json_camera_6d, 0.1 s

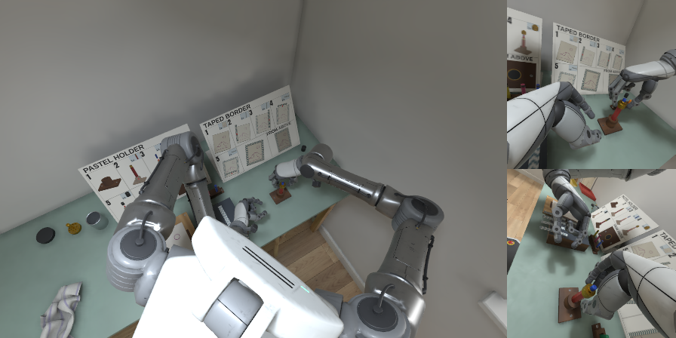R 121 62 1135, 1 46 89, -100 -5 4, 31, tips 15 27 134, 26 74 136, 7 74 135, -11 43 72. L 32 151 1084, 70 3 71, 41 80 -43, 13, tips 15 -30 134, 17 -71 136, 7 -47 80, -11 -43 71. Base. Camera 1139, 0 -47 -88
{"right": {"position": [0.121, 0.062, 1.135], "rotation": [-0.064, 0.884, -0.462, -0.998, -0.051, 0.042], "gripper": 0.031, "thumb": [0.015, 0.027, 0.134], "index": [0.026, 0.074, 0.136], "middle": [0.007, 0.074, 0.135], "ring": [-0.011, 0.043, 0.072]}, "left": {"position": [0.032, 0.151, 1.084], "rotation": [0.587, -0.594, -0.551, 0.409, 0.804, -0.431], "gripper": 0.013, "thumb": [0.015, -0.030, 0.134], "index": [0.017, -0.071, 0.136], "middle": [0.007, -0.047, 0.080], "ring": [-0.011, -0.043, 0.071]}, "base": [0.000, 0.000, 0.000]}

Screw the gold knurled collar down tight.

{"right": {"position": [0.118, 0.061, 1.132], "rotation": [0.380, 0.816, -0.435, -0.925, 0.335, -0.178], "gripper": 0.031, "thumb": [0.014, 0.028, 0.134], "index": [0.026, 0.074, 0.136], "middle": [0.007, 0.075, 0.135], "ring": [-0.011, 0.043, 0.072]}, "left": {"position": [0.032, 0.151, 1.084], "rotation": [0.587, -0.593, -0.551, 0.409, 0.804, -0.431], "gripper": 0.013, "thumb": [0.015, -0.030, 0.134], "index": [0.017, -0.071, 0.136], "middle": [0.006, -0.046, 0.079], "ring": [-0.011, -0.043, 0.071]}, "base": [0.000, 0.000, 0.000]}
